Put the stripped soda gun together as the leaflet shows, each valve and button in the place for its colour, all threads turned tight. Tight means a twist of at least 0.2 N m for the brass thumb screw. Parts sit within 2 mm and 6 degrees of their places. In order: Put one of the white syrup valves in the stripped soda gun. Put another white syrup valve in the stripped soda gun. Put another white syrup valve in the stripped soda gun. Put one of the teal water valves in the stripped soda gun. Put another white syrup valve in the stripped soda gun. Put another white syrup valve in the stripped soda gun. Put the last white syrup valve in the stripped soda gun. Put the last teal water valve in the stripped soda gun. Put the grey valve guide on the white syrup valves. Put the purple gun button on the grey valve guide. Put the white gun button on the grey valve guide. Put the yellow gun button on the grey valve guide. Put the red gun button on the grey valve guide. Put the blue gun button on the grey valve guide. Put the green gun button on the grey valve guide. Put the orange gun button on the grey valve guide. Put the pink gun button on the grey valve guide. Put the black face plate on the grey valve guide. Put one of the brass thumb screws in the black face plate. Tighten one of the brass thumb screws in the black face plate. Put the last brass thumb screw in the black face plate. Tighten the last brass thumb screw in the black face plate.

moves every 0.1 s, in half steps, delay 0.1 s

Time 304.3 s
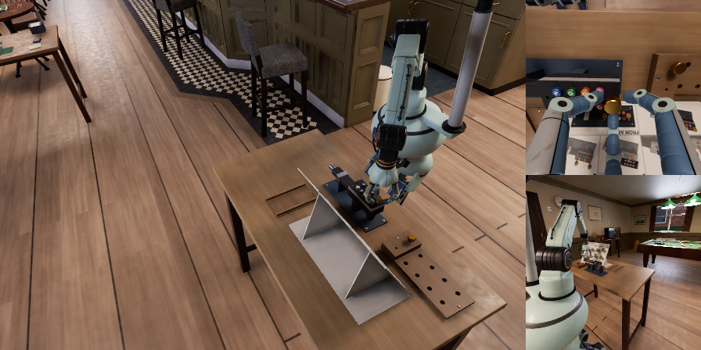C543 R582719450500600500515500401033t500475647i522513646m479512646e608612520

R500500500501388502500
R500500500500388500500
R500500500500390500500
R500500500501390502500
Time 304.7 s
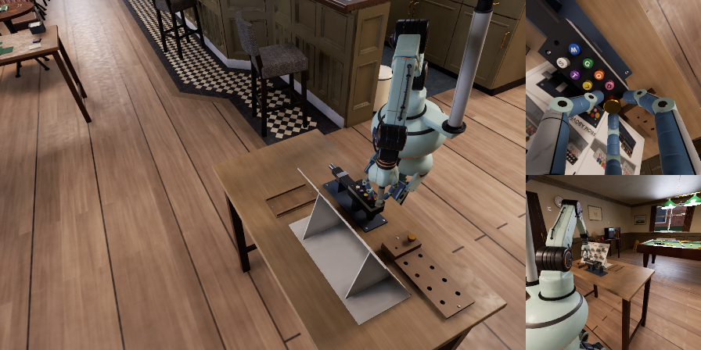C543 R582719450500600499583500444033t500475647i522513646m479512646e607612520

R500500500501388502500
R500500500501390502500
R500500500500390500500
R500500500500388500500
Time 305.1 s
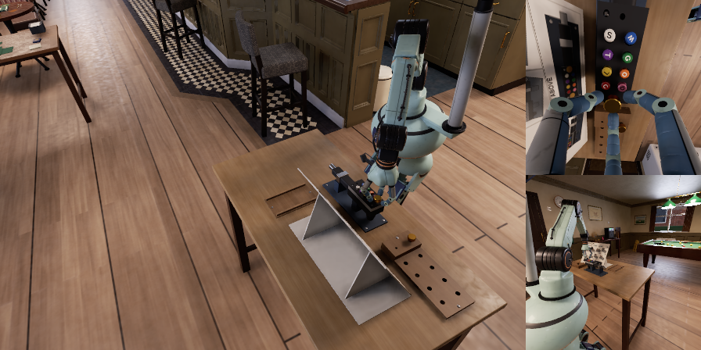C543 R582719450500600500597500524033t500475647i522513646m479512646e607612520

R500500500501394502500
R500500500501418502500
R497498500500452500500
R497498500500476500500
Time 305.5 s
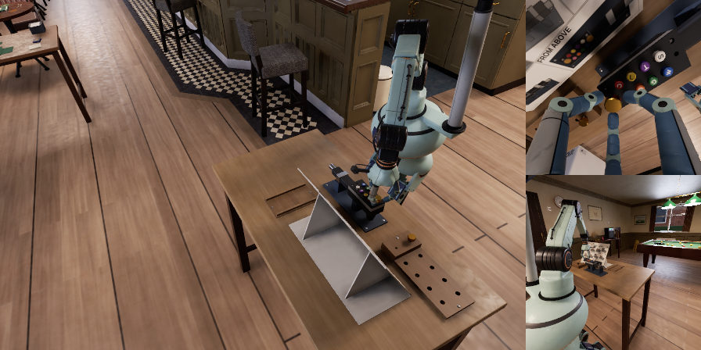C543 R582719450500600500561500579033t500475647i522513646m479512646e607612520

hold
hold
Rt500505500i496498500m504498500
hold
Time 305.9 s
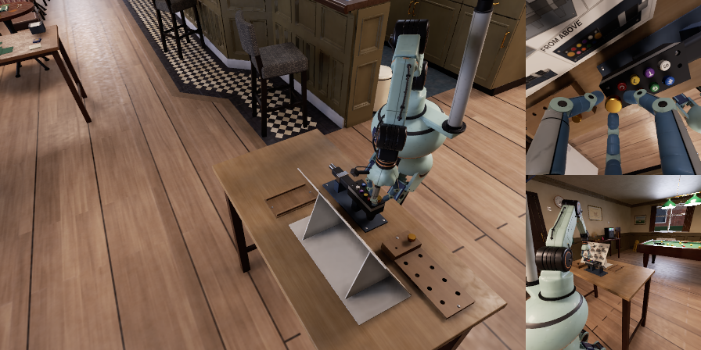C543 R581719450500600500555500583033t500476647i521513646m479512646e607612520

Rt500505500i496497500
Rt500505500i496497500m504498500
Rt500501500i496497500
Ri500500499m501499501
